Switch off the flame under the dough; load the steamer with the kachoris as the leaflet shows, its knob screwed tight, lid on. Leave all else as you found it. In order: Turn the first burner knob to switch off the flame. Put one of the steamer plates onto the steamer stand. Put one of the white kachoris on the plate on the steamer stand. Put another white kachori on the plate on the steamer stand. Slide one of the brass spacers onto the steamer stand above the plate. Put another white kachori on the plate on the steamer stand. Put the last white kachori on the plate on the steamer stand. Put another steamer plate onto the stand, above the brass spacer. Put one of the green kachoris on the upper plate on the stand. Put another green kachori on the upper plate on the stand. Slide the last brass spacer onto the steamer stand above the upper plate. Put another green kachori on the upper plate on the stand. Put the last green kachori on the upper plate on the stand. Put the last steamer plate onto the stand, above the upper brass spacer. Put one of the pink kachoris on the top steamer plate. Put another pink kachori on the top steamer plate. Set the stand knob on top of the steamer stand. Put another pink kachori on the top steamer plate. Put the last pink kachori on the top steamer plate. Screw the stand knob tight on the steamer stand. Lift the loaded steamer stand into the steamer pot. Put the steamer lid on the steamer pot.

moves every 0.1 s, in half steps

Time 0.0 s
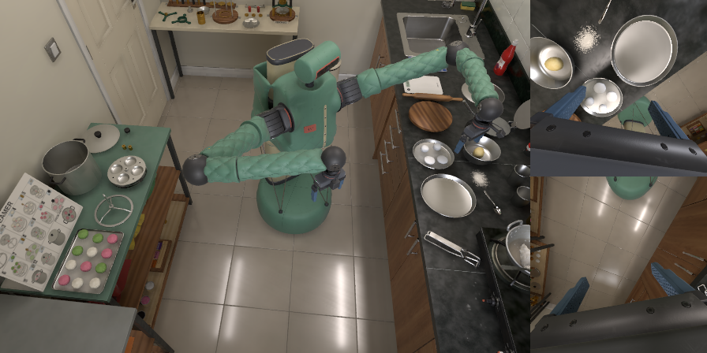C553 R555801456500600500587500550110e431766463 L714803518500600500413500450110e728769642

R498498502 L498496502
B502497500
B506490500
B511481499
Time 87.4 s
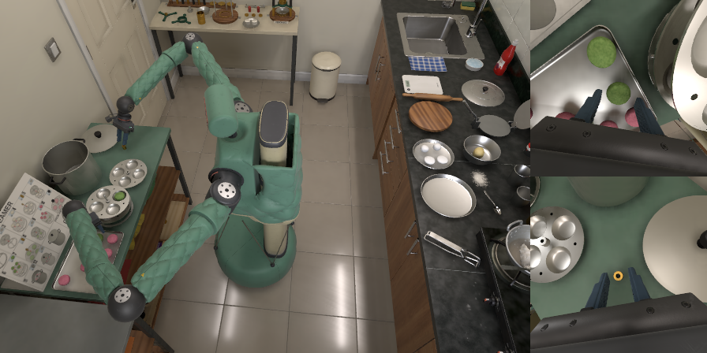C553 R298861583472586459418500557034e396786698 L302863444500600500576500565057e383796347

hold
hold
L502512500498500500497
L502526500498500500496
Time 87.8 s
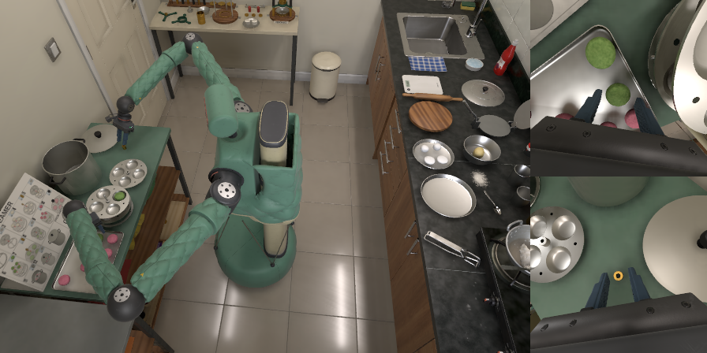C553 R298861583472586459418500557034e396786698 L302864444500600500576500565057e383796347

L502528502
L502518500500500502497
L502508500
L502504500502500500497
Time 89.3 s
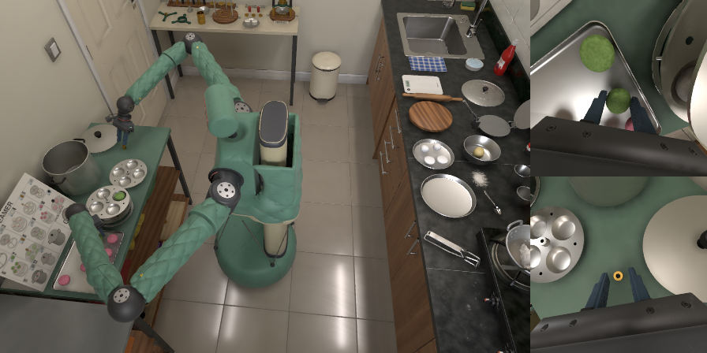C553 R298861583472586459418500557034e396786698 L302870444500600500576500565041e382798347

L502454500e492480509
L502412500e499468506
L501394504e496464510
L502402512500496500500
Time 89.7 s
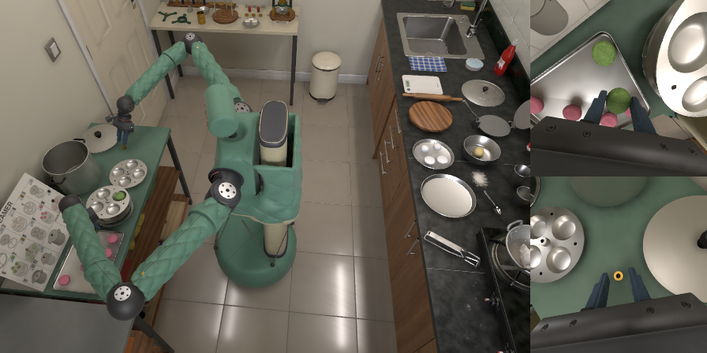C553 R298861583472586459418500557034e396786698 L302855444500600500576500565041e384793347

L497428544500486500500
L494458574500478500500
L492478596498472500500e425462561
L494492600498470500500e425464565
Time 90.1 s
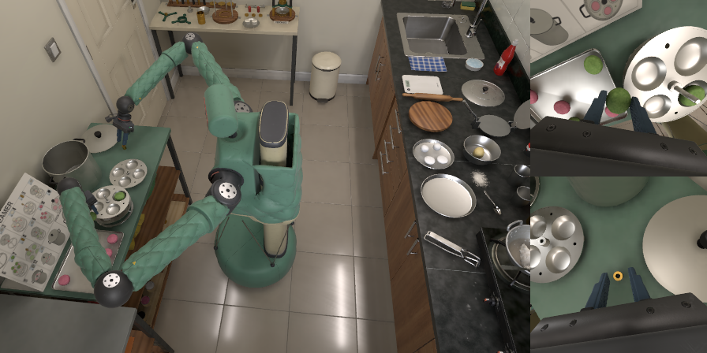C553 R298861583472586459418500557034e396786698 L301845458500600500566500575041e374786355

L495500592500474500500e431474562
L496508572502478500500e445486552
L499512544502486500500
L501512516500494500500
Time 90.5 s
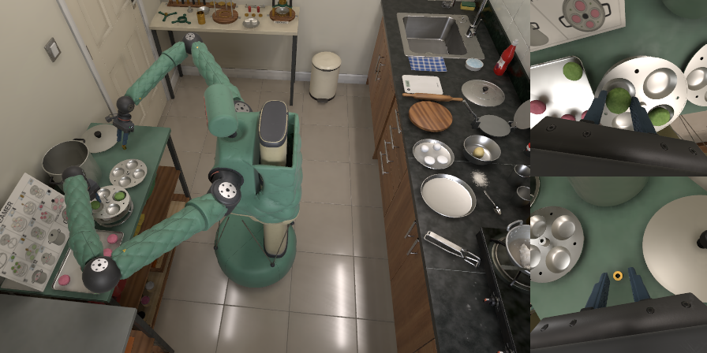C553 R298861583472586458418500557034e396786698 L299847474500600500552500585041e364781365

L502508502
hold
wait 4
L502498498
hold
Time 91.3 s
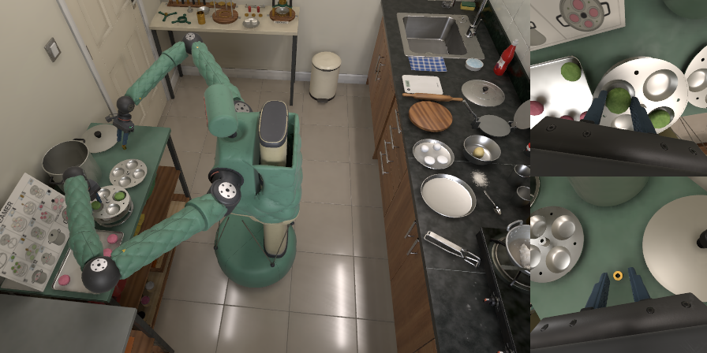C553 R298861583472586458418500557034e396786698 L299848474500600500552500585041e363782366

L502498498
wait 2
L500506498
L500514498
L500512500
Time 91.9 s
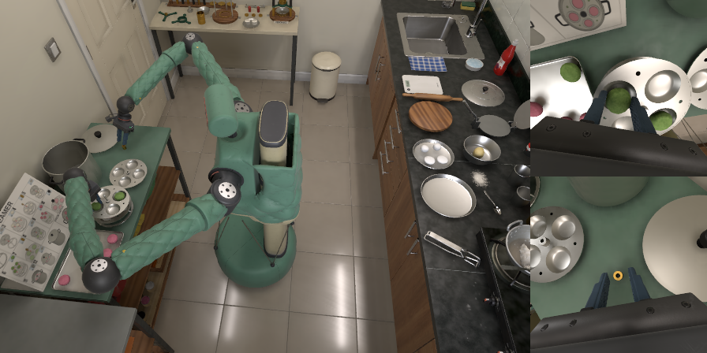C553 R298861583472586458418500557034e396786698 L299850474500600500552500585041e363783365

L500506500500500502517
hold
L502498498500500500500
hold
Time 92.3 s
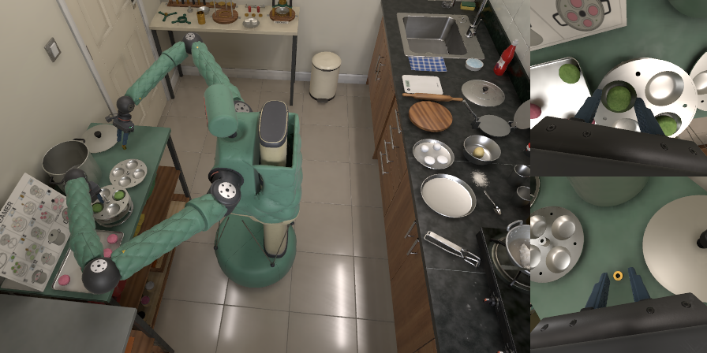C553 R298861583472586458418500557034e396786698 L299851474500600500552501585058e363783365

L502496500
hold
hold
hold
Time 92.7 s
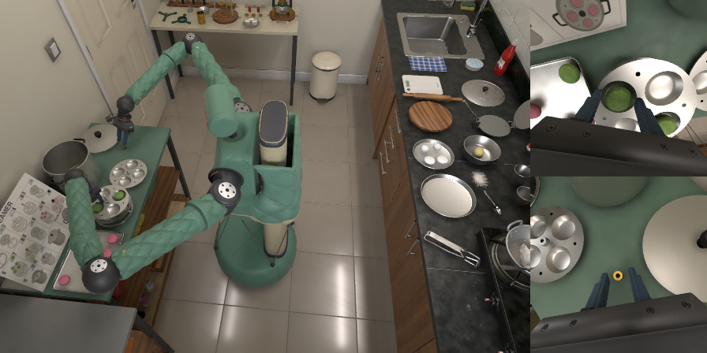C553 R298861583472586458418500557034e396786698 L299851474500600500552500585058e363783365

R503510494 L487470478500508500500
R504524488 L469448452500518500500
R504528490 L455460430502526500500e519502483
R503522496 L446488418500530500500
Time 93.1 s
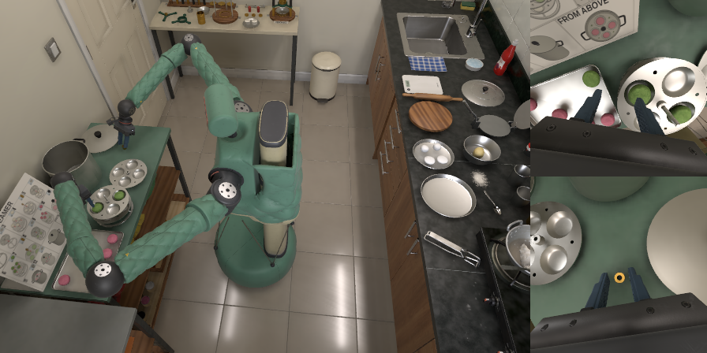C553 R299866581472586458418500557034e394787698 L291844462500600500564500577058e367783362

R502516500 L446508418500530500500
R502510500500500500466e487500492 L453524428500528500500
L473542455500518502500
R502498500 L489556480e492520501
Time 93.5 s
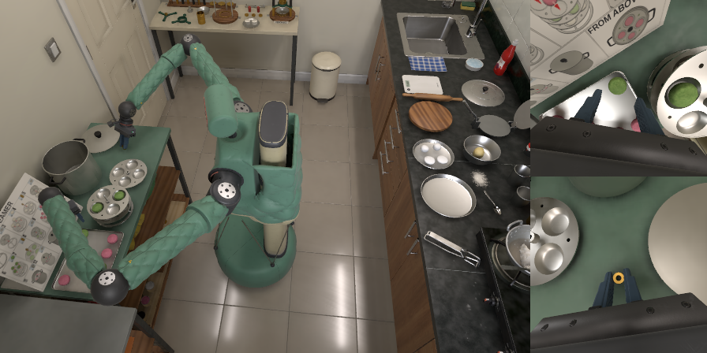C553 R299868581472586459418500557018e394787697 L283850450500600500576500565058e370789358

L499558496
L502554502
L502540502
L502524500
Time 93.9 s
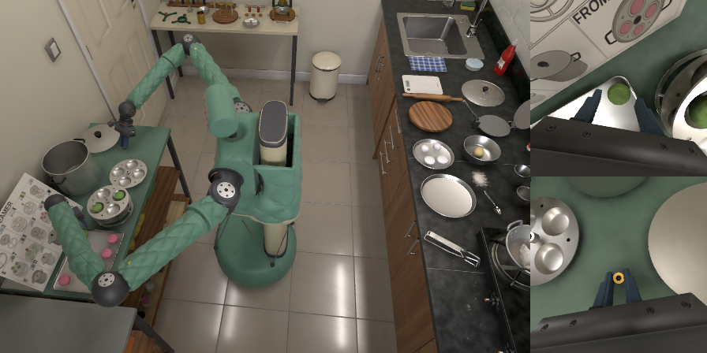C553 R299868581472586458418500557017e394787697 L282862449500600500576500565058e369792358

L502510500
hold
hold
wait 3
R502498502 L502496502
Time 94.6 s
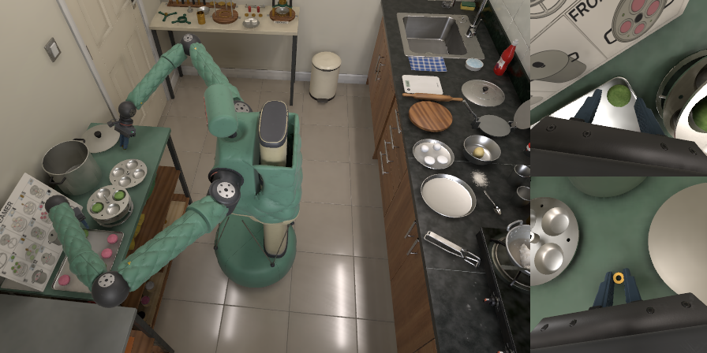C553 R299868581472586458418500557017e394787697 L282863449500600500576500565058e369793357

hold
hold
hold
L506510499
L511522498500502500497
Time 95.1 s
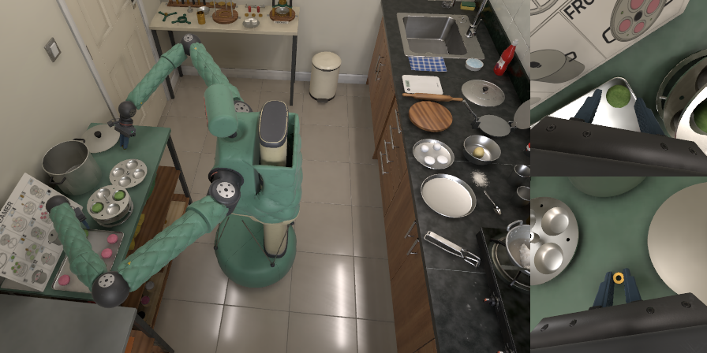C553 R299868581472586458418500557017e394788697 L283865450500600500576500565058e369793357

L509524497
L504520499
L502514500500500500497e486500512
L502506500e488498510
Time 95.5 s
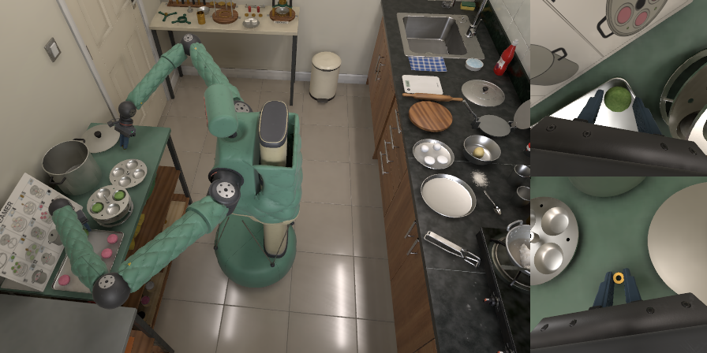C553 R299868581472586459418500557017e394788697 L284869449500600500577500564052e369795357

L502506500498498500497
hold
L500506500500500500497
R502498500
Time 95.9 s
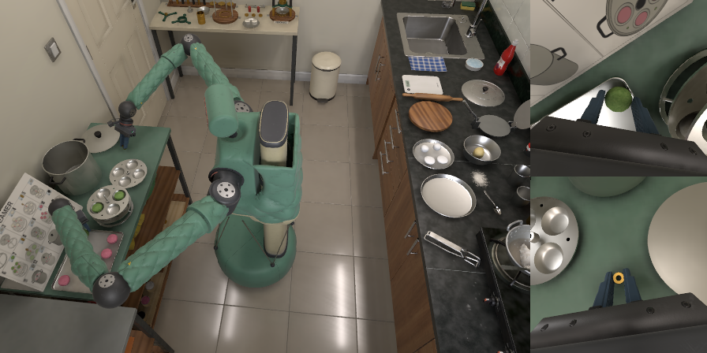C553 R299868581472586458418500557017e394788697 L284869449501600501576499565047e369794357

hold
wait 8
L500506500498500502497
L500506500498500502496
L500506500498498502509
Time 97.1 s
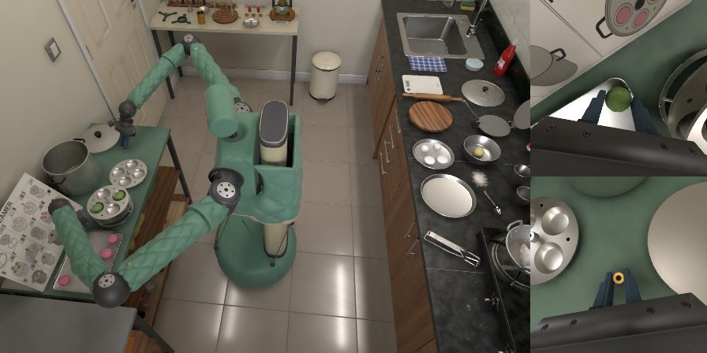C553 R299868582472586458418500557017e394788697 L284869450501600501577499564044e368795357

L500506498498498502497
L500506498
hold
hold
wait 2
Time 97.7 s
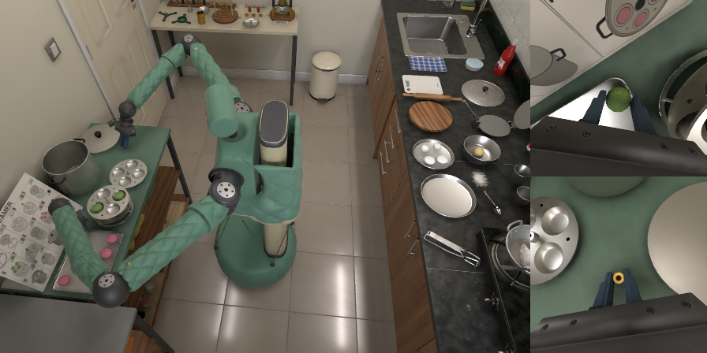C553 R299868582472586458418500557017e394788697 L284869450501600500576499565043e368795357

L500460498
L502414500
L505386507e501460508
L511394520500496502500e493460515
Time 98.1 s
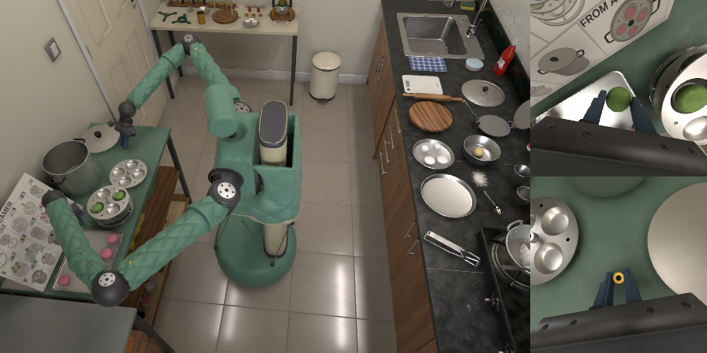C553 R299868581472586459418500557017e394788698 L284851450500600500576500565043e370790357

L522426550500490502500e480468525
L536464581500484500500e463472539
L539486597500480500500e454474547
L542494604500478500500e449478552
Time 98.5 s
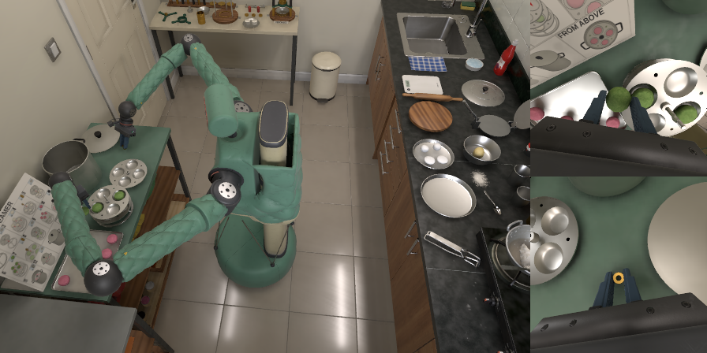C553 R299868582472586458418500557017e394787697 L291844468500600500567500574043e365783363

L544498602500478500500e448480556
L544498600500480500500e448480560
L540502592500482500500e450486559
L534506578502484498500e457488554
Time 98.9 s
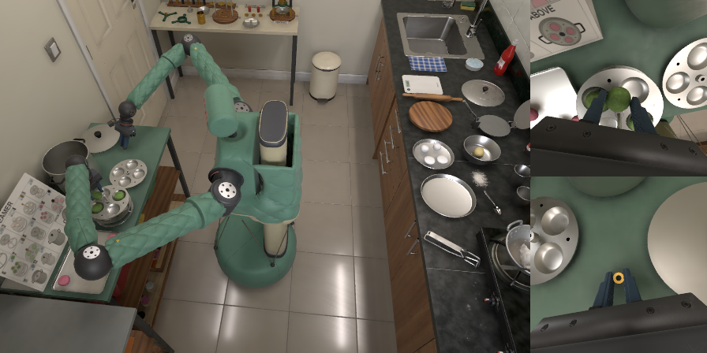C553 R299868582472586458418500557017e394788697 L299845489500600499555501583043e356778374

L523512548502490498500
L511514518500496500500
L506510503
hold
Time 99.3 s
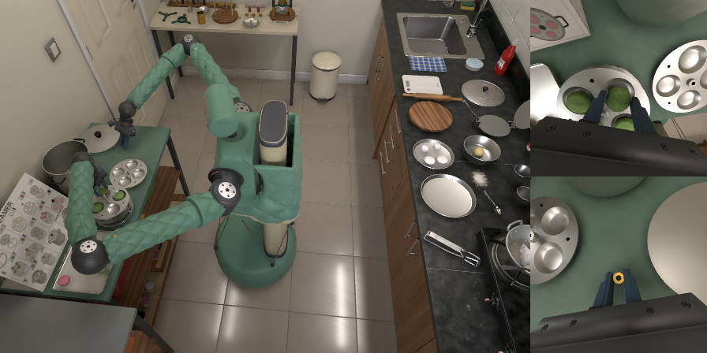C553 R299868582472586458418500557017e394788697 L301848493500600499553501585043e352777379

L500496498502500500500
hold
L500500498
L500508500
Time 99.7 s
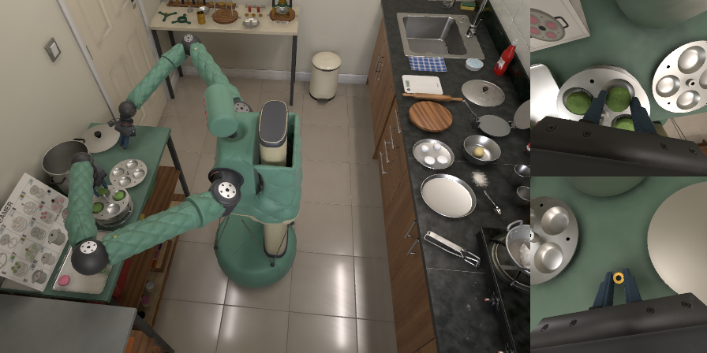C553 R299868582472586458418500557017e394788698 L301848493500600500553500585043e352777379

L500516500
L500514500
L500508498500500500515
L500502498
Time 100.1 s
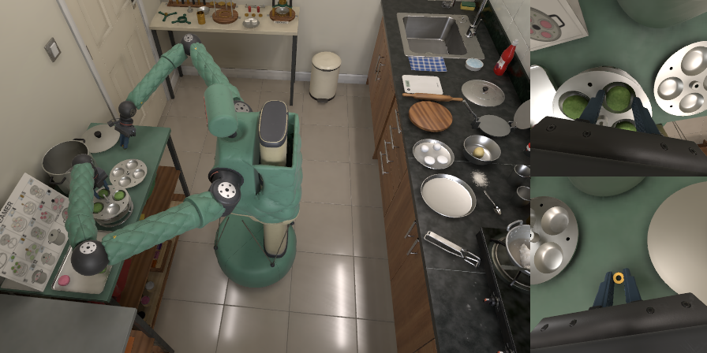C553 R299868582472586458418500557017e394788698 L301851494500600500553500585049e351779379

hold
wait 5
L502498498
hold
hold
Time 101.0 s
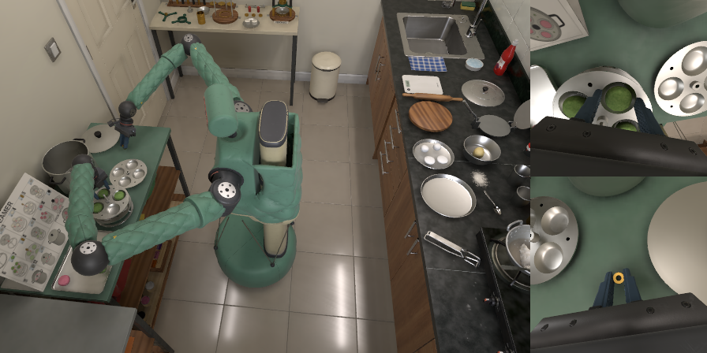C553 R299868582472586458418500557017e394788698 L301851493500600500553500585058e351779379

R500452498 L483472483500502500500
R502408498 L463448464500504500500
R505384497e511464496 L468456432500508500500e525500470
R505390493e506462491 L487484407500510500500e539516450
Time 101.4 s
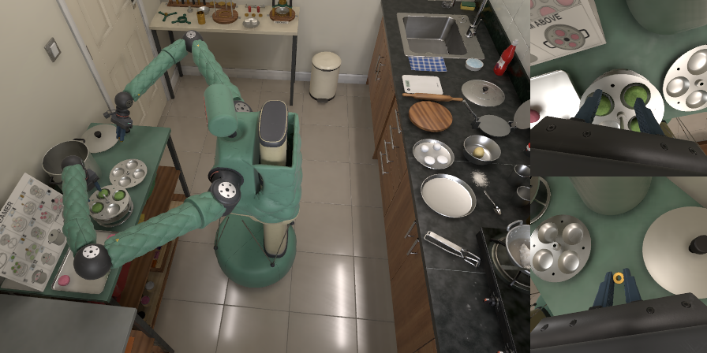C553 R299850582471586458418500557017e397783698 L295844483500600500556500583058e355778375

R507390479e498460486 L506496389500512502500e556526432
R514400464e489460480 L524500390500512500500e564530429
R525418443 L531498394500510500500e568530432
R533438424 L533498394500510500500e574532431
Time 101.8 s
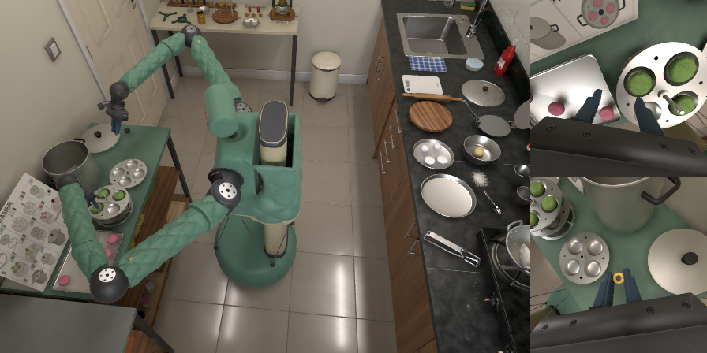C553 R303831572472586459418500557017e397773695 L300844460500600500563500578058e371784358

R539462409 L536498392500512500500e575534437
R542482403500500500500 L536498392498512500500e576538441
R542494405 L533498394498510500500e575538447
R538496413 L533498396498510500500e577538452
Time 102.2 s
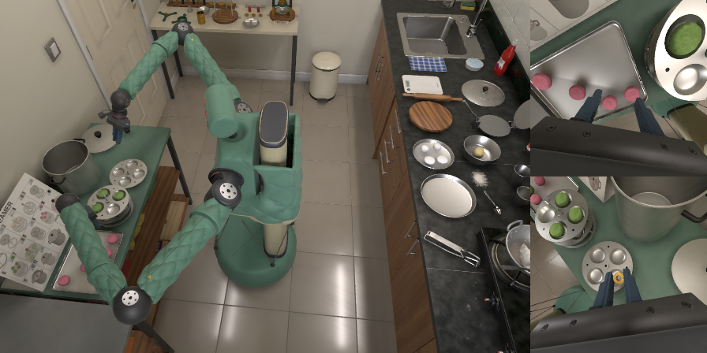C553 R310827554471587459418500557017e389763685 L306844439500600500569500573058e390792344

R528496438 L535496398500510500500e578540456
R521498461 L535498398500510500500e577540462
R510498485 L532502402498510500500
R504498499 L531512412498510500500
